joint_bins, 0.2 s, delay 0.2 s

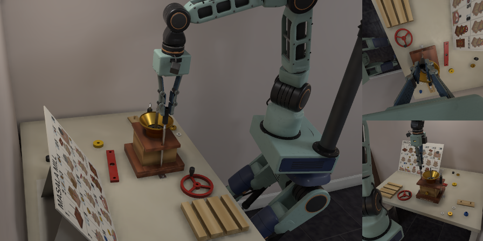R joints -40 15 -36 98 9 70 -101, 474 79 253, 0 0 -100, 97 23 0, 17. Torso joints 303. Camera 648 1057 783, -19 -85 -50, -98 16 11

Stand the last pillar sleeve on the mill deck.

128 129 128 129 128 126 128 15 128
